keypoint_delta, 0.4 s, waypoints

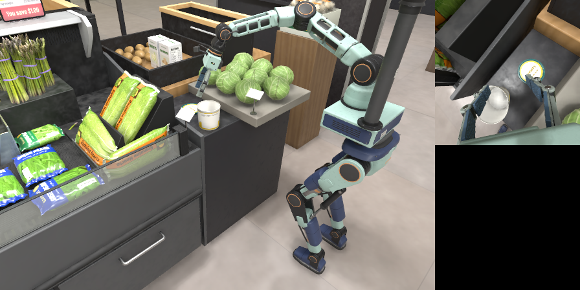R -85 624 1320, -40 91 -7, -12 3 99, 93. Camera 1584, 0 58 81, 100 0 0

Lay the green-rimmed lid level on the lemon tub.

R475537581519488440436482506
